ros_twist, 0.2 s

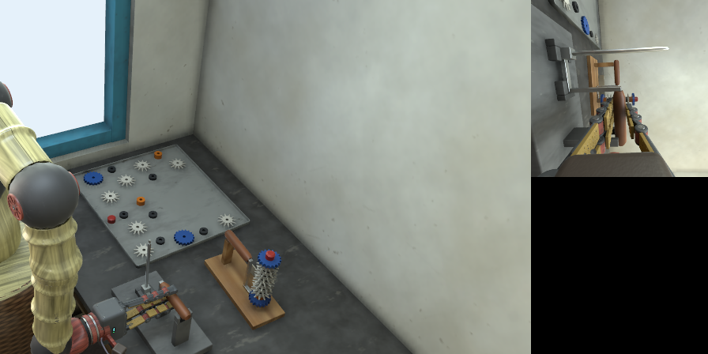R 358 -262 132, 100 5 -3, 3 0 100, 22. Base. Camera -174 -1085 1295, 53 58 -62, 81 -56 17

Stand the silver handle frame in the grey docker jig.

twist: {linear: {x: 0.000, y: -0.005, z: -0.016}, angular: {x: 0.01, y: 0.00, z: 0.01}}
gripper: {position: 0.000}
cmd_vel: {linear: {x: 0.000, y: 0.000}, angular: {z: 0.00}}
